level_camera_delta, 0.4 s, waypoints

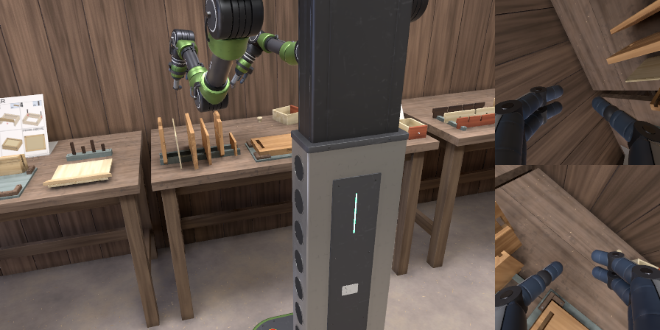R -69 396 1787, -32 75 58, 55 -34 76, 35, tips 0 -27 145, 12 25 147, -12 25 147. L -302 358 1694, -8 62 78, -40 70 -60, 36, tips 0 27 145, 12 -26 146, -12 -26 146. Base. Camera 1489, -2 41 91, 100 5 0

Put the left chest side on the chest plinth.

R500574500500500500501t500500500i500500500m500500500 L500574500500500500501t500500500i500500500m500500500 B500500500
